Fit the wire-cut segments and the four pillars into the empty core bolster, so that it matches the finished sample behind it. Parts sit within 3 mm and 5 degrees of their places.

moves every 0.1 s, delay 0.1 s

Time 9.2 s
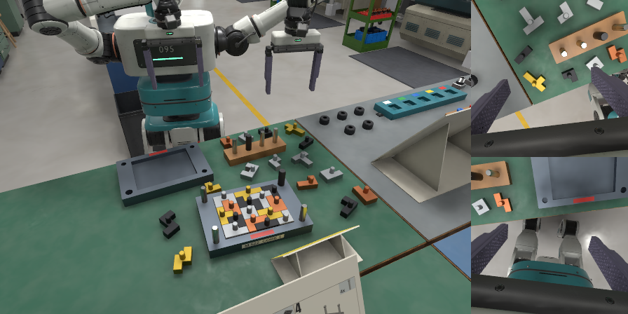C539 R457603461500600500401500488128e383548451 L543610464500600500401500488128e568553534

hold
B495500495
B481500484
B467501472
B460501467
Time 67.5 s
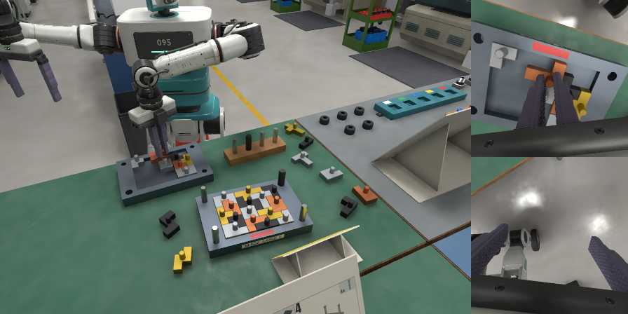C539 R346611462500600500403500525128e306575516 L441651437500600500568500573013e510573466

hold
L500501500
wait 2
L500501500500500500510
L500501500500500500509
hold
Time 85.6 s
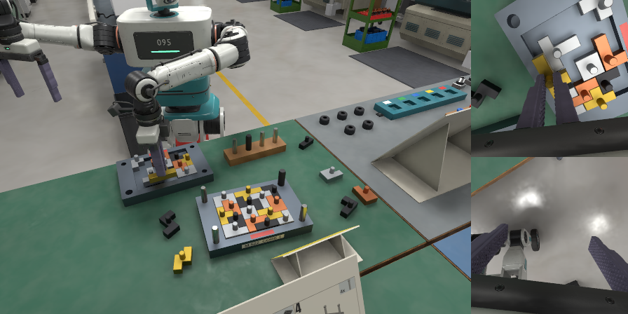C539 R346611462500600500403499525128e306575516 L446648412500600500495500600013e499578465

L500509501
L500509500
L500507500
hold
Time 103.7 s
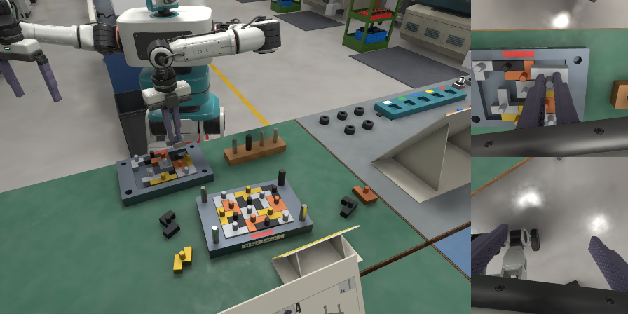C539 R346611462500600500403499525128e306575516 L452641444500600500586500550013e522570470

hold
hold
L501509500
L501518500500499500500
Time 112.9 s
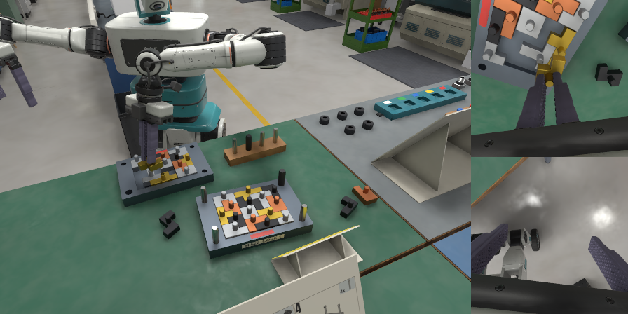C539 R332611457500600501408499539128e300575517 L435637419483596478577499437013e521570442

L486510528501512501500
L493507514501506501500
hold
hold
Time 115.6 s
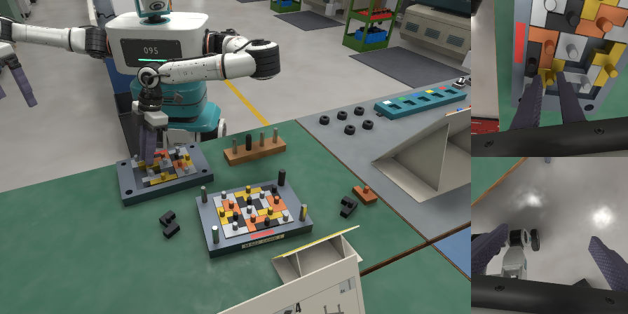C539 R332611457500600500408500539128e300575517 L430648430479596482567500425023e520574440

L529483490501485499500
L546487485501476500500
L558490482501470500500e539497521
L561492481501467499500e537496523
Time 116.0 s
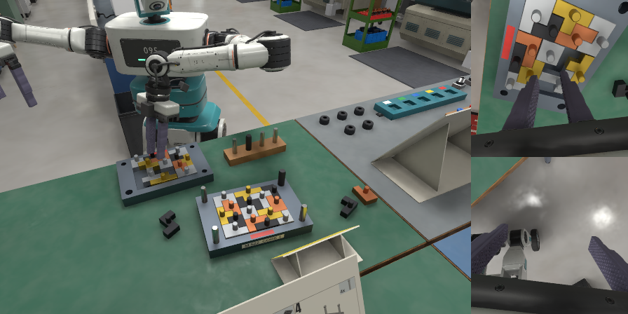C539 R332611457500600500408500539128e300575517 L446641425485596477585501447034e533572447

L561494481501467499500e532499523
L562496481502467499500e530503523
L562496481502467499500
L562497482501467499500
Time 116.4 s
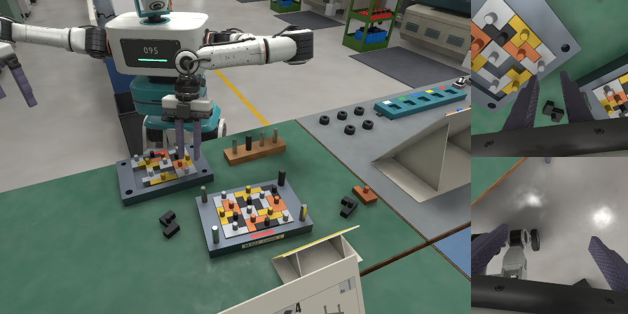C539 R332611457500600500408500539128e300575517 L473638416498597476600501495034e547573458

L561497482501467499500
L561497482501467499500
L561498482501467500500e514503517
L561499483501467500500
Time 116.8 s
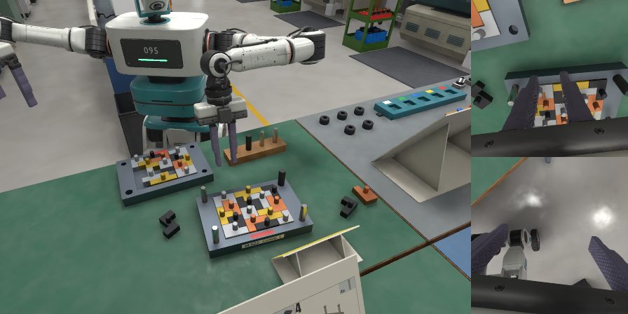C539 R332611457500600500408500539128e300575517 L500637408509597480590501544034e556576466

L561499483501467500500
L560500483501467500500
L560500483501468500500
L560500483500468500500e501501501
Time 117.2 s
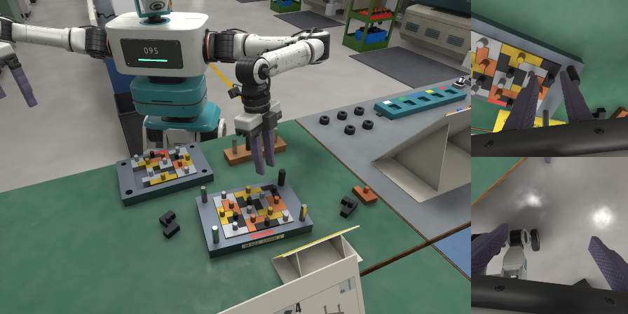C539 R332611457500600500408500539128e300575517 L523637402515598487562501578034e558578470

L559500483500467500500e498497498
L559501483500467500500
L558503483500468500500
L556504483500469500500
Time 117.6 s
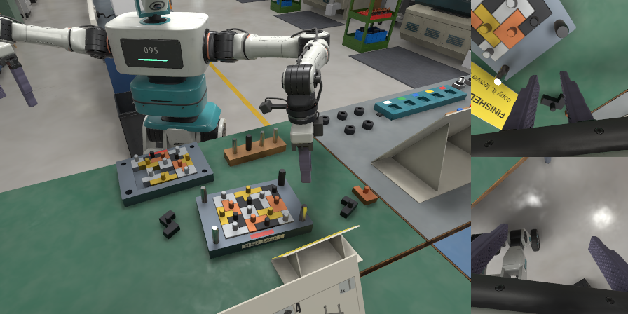C539 R332611457500600500408500539128e300575517 L553637394518598499510500599034e557578467

L550507484499472500500
L540512486499477499500
L533515488499482499500e478504475
L521519491499488499500e483506482
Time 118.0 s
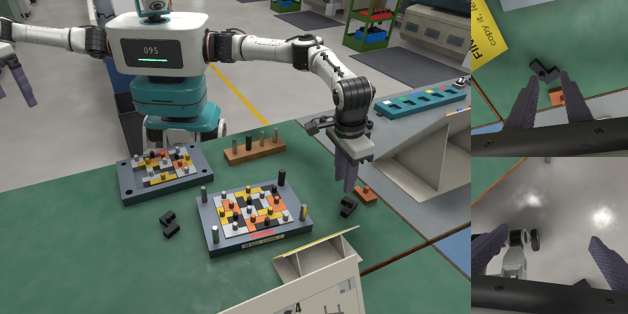C539 R332611457500600500408499539128e300575517 L573642388516599506470499596034e548580457

L509522495e494509491
L501518497
L500508499
hold
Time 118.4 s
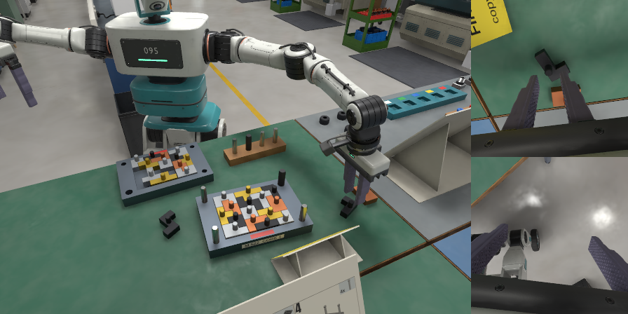C539 R332611457500600500408499539128e300575517 L577649387516599506463500593034e547583455

L499500499500500500500
hold
hold
hold
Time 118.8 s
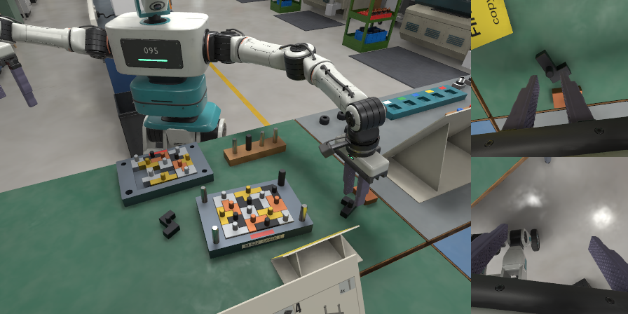C539 R332611457500600500408499539128e300575517 L577649386516599506463500593034e546583454

hold
hold
L501500501
hold
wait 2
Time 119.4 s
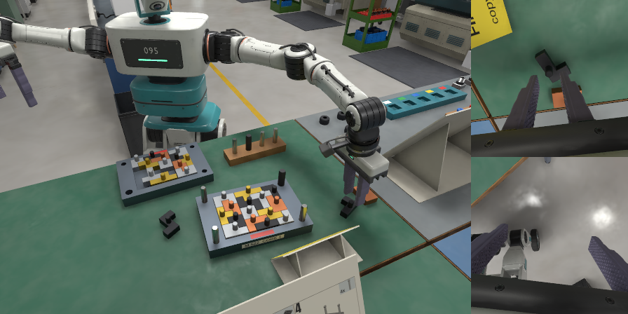C539 R332611457500600500408499539128e300575517 L577649387516599506463500593034e547583455

L499509500
L498517500
L499518500
L500512500500500500466
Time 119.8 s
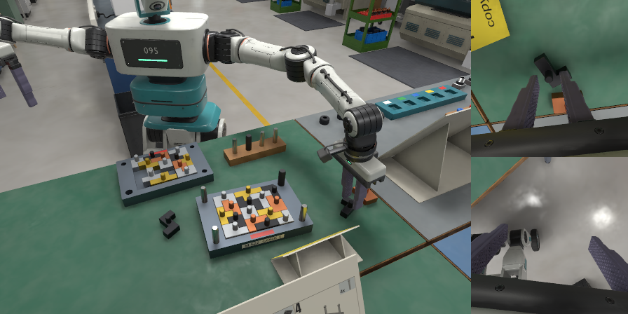C539 R332611457500600500408499539128e300575517 L577655387516598506463500593034e547585455

L500506500
hold
hold
hold
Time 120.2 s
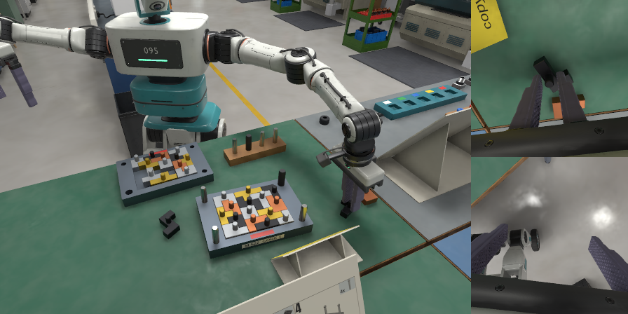C539 R332611457500600500408499539128e300575517 L577656387516598507463500593013e547586455

hold
L500498500
L500490500
L500481500
L499474500
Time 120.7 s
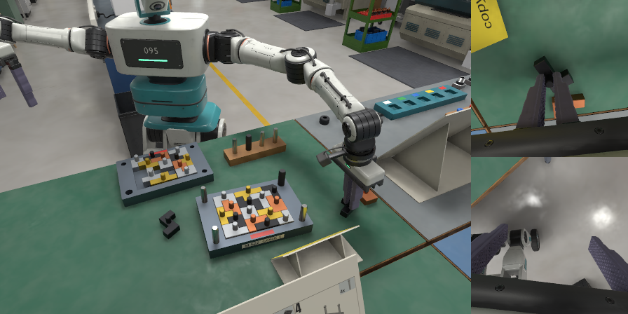C539 R332611457500600500408499539128e300575517 L577654387516599506463500593013e547584455

L499471500
L497471501500501500500
L491472502500503500500
L476476504500509500500e511485514
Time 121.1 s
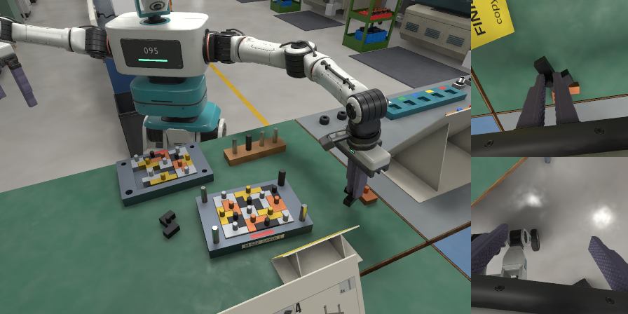C539 R332611457500600500408499539128e300575517 L576642387516599506465500594013e547580456

L459480506500516500500e515485518
L448484509500520500500
L442488510501521501500
L440491509501522501500
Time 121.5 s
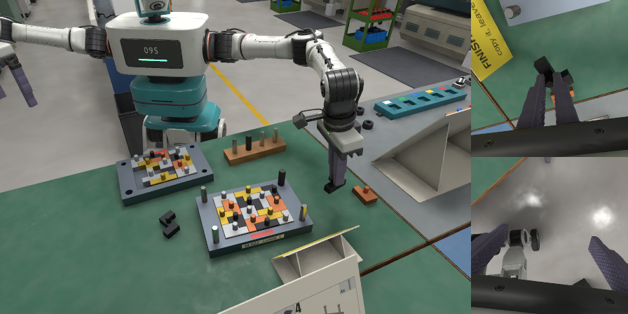C539 R332611457500600501408499539128e300575517 L561634389518598502485501599013e552576462

L439493509501523501500
L438494509500523501500e497493499
L438495509500523501500
L438497509501523501500
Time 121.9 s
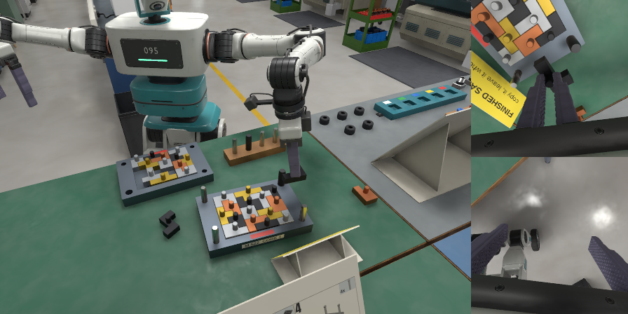C539 R332611457500600501408499539128e300575517 L534631393517598496519500598013e553574464

L438498509501524500500
L438499509500524500500e484492486
L438499510500523501500e481490485
L438499510500522501500e478492483
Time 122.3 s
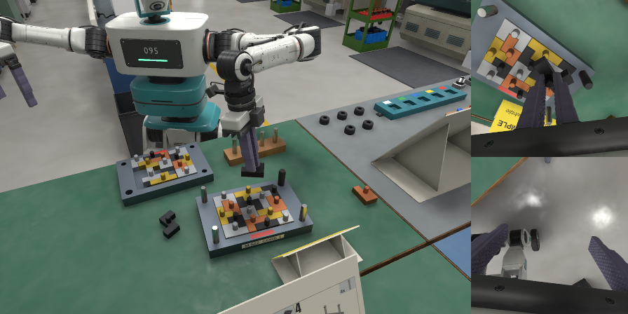C539 R332611457500600501408499539128e300575517 L508630397515598491552500585013e548571459

L438501509500523501500e475494481
L438502509500523500500e471494480
L439502510500523500500e468494481
L438502510500523501500e466495482
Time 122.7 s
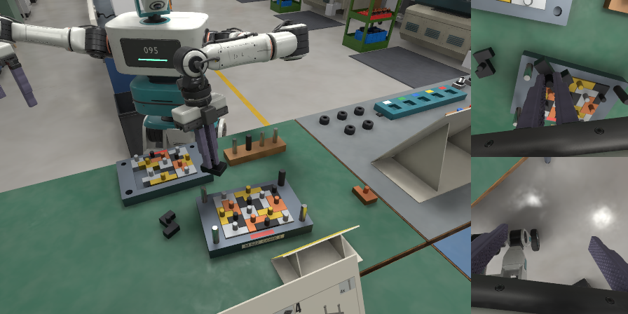C539 R332611457500600500408499539128e300575517 L477631402511598485581500559013e533567449

L439504510501523501500e463497482
L439505509500523500500e461499483
L439506509500522500500e459501485
L441509510500522501500e459503487
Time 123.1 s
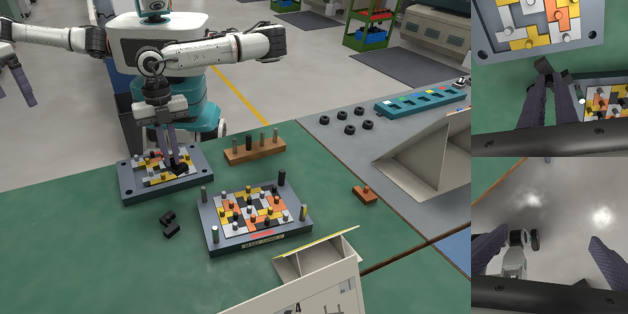C539 R332611457500600500408499539128e300575517 L450633406505598483596499527013e515567441

L446511509500520501500e462505490
L461513506499515501500
L476513504499509501500
L490508502
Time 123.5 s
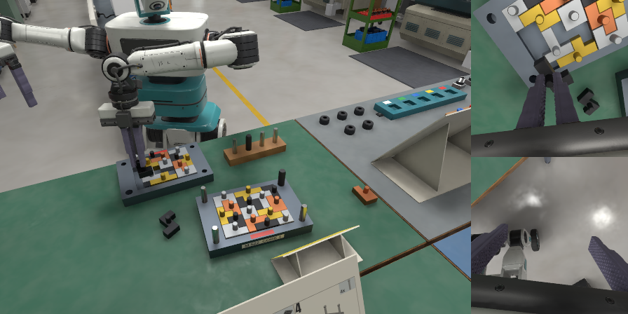C539 R332611457500600500408499539128e300575517 L429639410500598483600500501013e502570438

L498502500500501500500
hold
L500499500
L500501500
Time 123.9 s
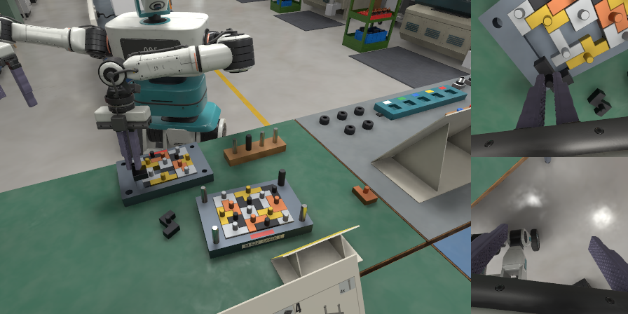C539 R332611457500600500408499539128e300575517 L428640410500598483600500499013e502570437

L501509500
L501518499
L501517499
L500512500
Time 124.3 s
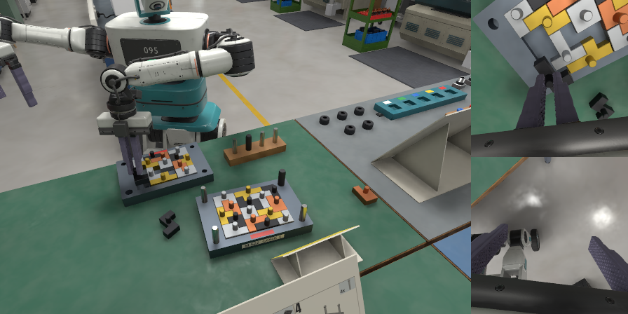C539 R332611457500600500408499539128e300575517 L428646410500599483600500499013e502572437

L500509501
L500508500
L500509500
L500509500
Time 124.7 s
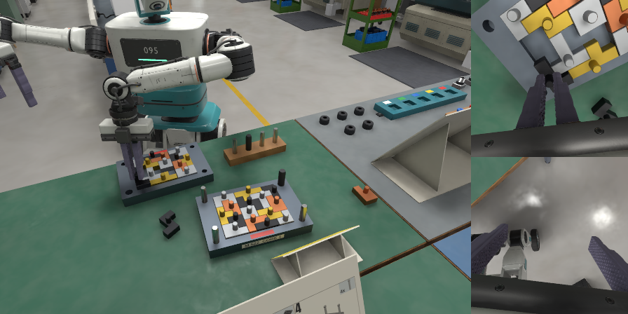C539 R332611457500600500408499539128e300575517 L428651410500598483600500499013e501575436

L500505500e499499500
hold
hold
hold
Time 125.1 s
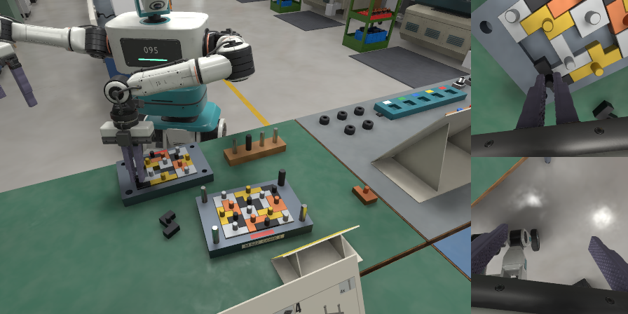C539 R332611457500600500408499539128e300575517 L428652410500598483600500499013e501575436

L500501500500500500510
L500501500500500500509
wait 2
L500501500
hold
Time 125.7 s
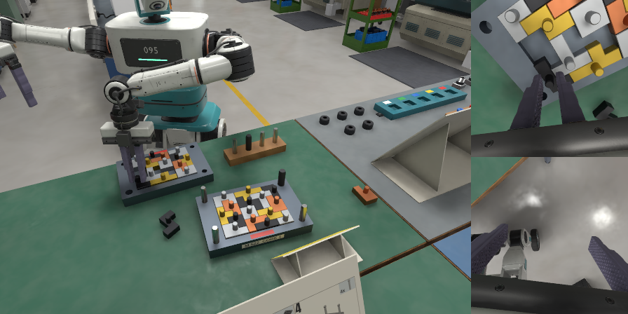C539 R332611457500600500408499539128e300575517 L428652410500598483600500499022e501575436

L500498500
L500490500
L501482499500498500512
L505479495501493500500
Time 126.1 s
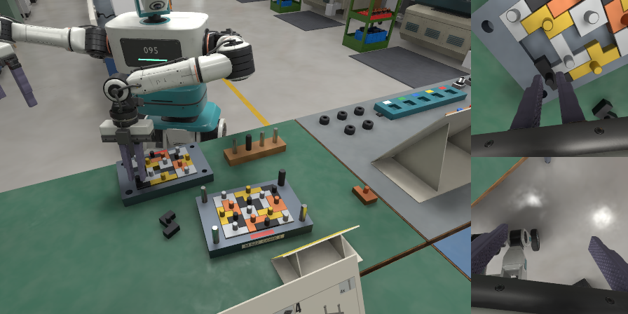C539 R332611457500600500408500539128e300575517 L428648410500599483600500500022e501574436

L509481489501486500500
L515487482503476500500
L520493476504468501500e500497501
L522498474504465502500
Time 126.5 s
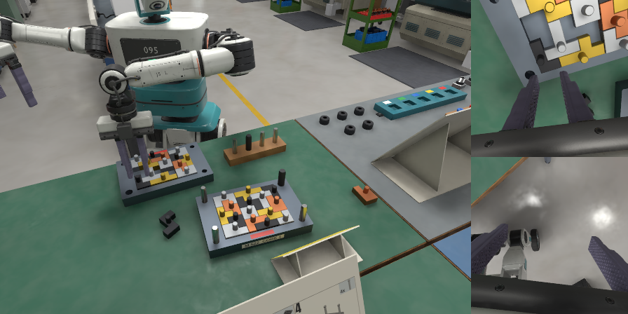C539 R332611457500600500408500539128e300575517 L433642404504599487596500527034e502572437

L523500473503464502500
L523502474503464502500
L522503474502465502500
L521505473502465502500e498504499
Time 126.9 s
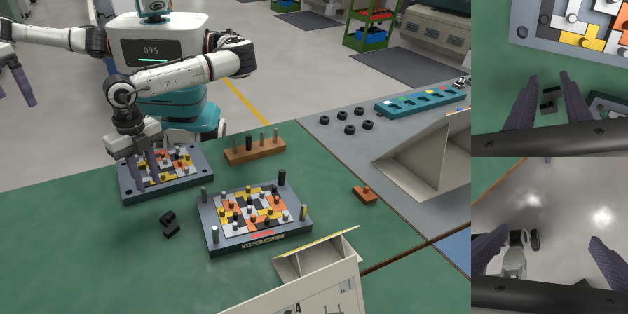C539 R332611457500600500408500539128e300575517 L443642392505600495568500574034e502573437

L520506473502465503500e497504499
L519508474501466503500
L518510475500468503500
L514512481500475503500
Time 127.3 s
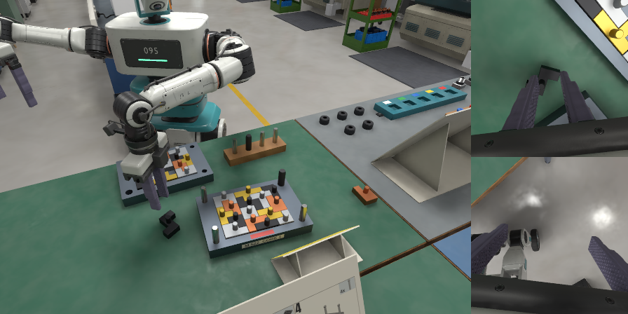C539 R332611457500600500408500539128e300575517 L453646379502600500515500599034e501578436

L509512487500484502500
L504508493499493500500
L501502498499498500500
hold
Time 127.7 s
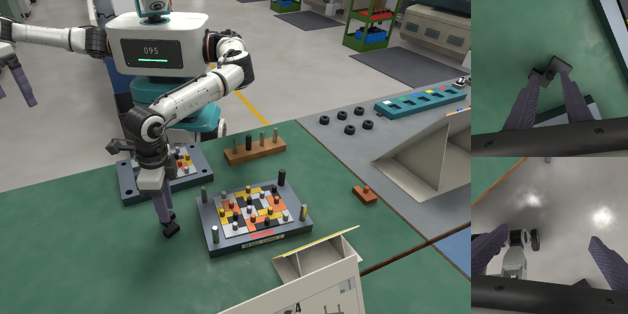C539 R332611457500600500408500539128e300575517 L455650376500600500500500600034e501580435

hold
L500510500500501499500
L500518500
L500518500
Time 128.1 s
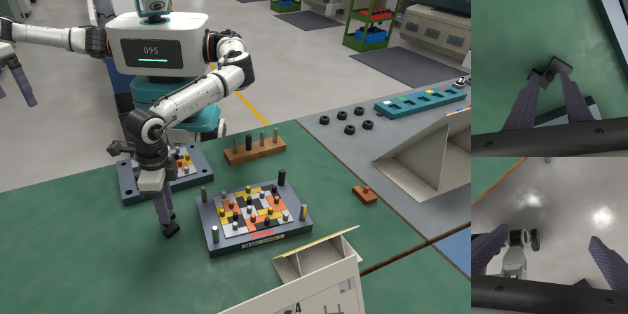C539 R332611457500600500408500539128e300575517 L455652376500600500501500600034e501581435

L499512500500500500466
L500507501
L500502500
hold
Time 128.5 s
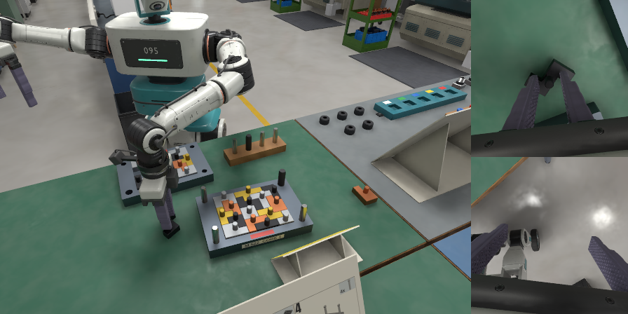C539 R332611457500600500408499539128e300575517 L455657376501600500501500600024e501584435

hold
hold
L500498500
L499490502500498500500e502491502
L498480507500495501500
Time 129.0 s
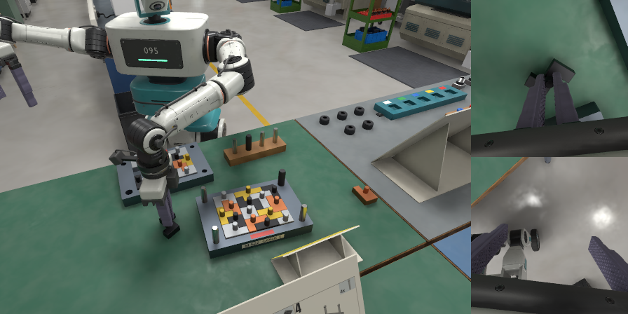C539 R332611457500600500408499539128e300575517 L455657376501600500501500600013e501584435

L495470521500486501500
L492466535500476500500
L490467546500470500500e523472510
L488472551501466500500
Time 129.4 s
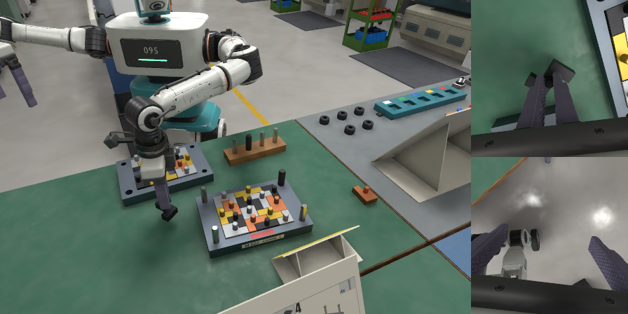C539 R332611457500600501408499539128e300575517 L453646384500600499480501598013e507576437

L488479553501465500500
L488484553501465501500
L488491552501465501500e509483509
L489499548501468500500e504485507
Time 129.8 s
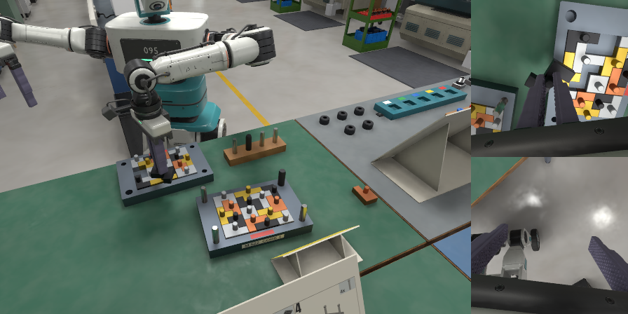C539 R332611457500600501408500539128e300575517 L448637407500600499434501575013e515566441

L492509535501477500500e501493503
L495515520501487500500e500501499
L498511508501494500500e500502499
hold
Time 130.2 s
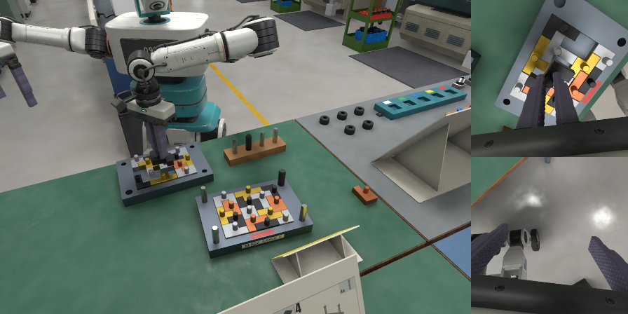C539 R332611457500600500408500539128e300575517 L445640422500600499412500548013e516563443

L499499500
hold
L500501500
L500509500
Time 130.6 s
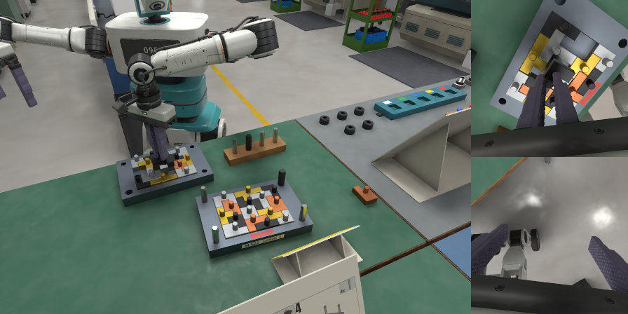C539 R332611457500600500408499539128e300575517 L445641423500600500411500546013e516563443

L500517500
L500517500
L500512500
L500509500
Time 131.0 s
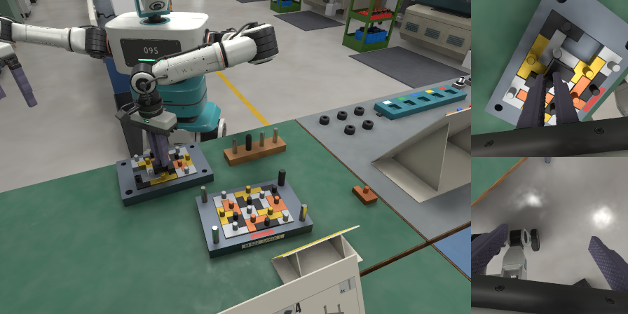C539 R332611457500600500408499539128e300575517 L444647423500600500411500546013e516566442

L500509500
L500510500
L500508500
L500505500
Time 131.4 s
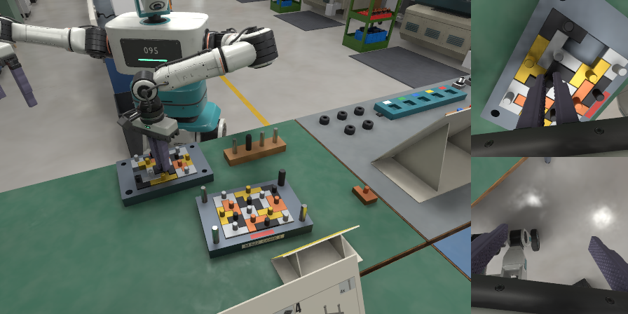C539 R332611457500600500408499539128e300575517 L444652422500600500411500546013e516569441

hold
hold
L500501501500500500510
L500501501500500500509
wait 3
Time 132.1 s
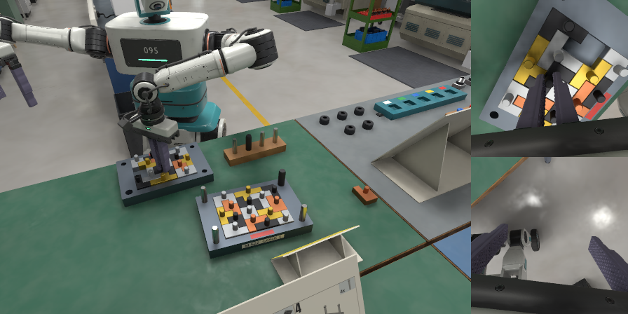C539 R332611457500600500408499539128e300575517 L444652422500600500411500546013e516569441

hold
L500495499
L500486499e501491503
L505480499500498500512e505487506
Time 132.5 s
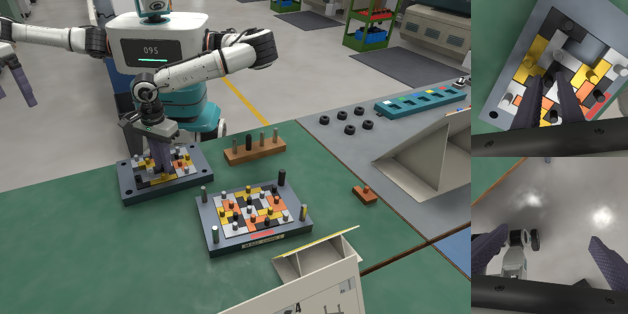C539 R332611457500600500408499539128e300575517 L444651423500600500411500546022e516567441

L513479498500495500500
L528482496500489500500
L545486493500482500500
L556490491500477500500
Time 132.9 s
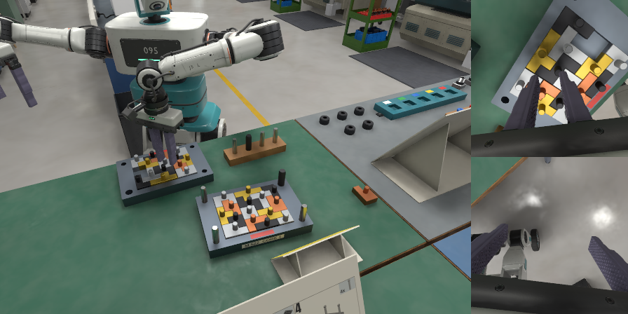C539 R332611457500600500408500539128e300575517 L453643421500600500406500535034e527564446

L560493491500475500500e545503526
L561495491501475500500e541504528
L560495491501476499500e537507528
L560496491500476499500e533511527
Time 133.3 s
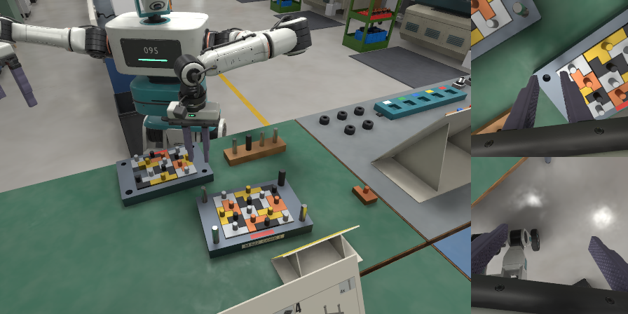C539 R332611457500600500408500539128e300575517 L480640417499600500400499498034e546567459

L560496490500475499500e530510528
L561497491500475499500e526511527
L560497491500476499500e522512525
L561498490500476499500e518512522
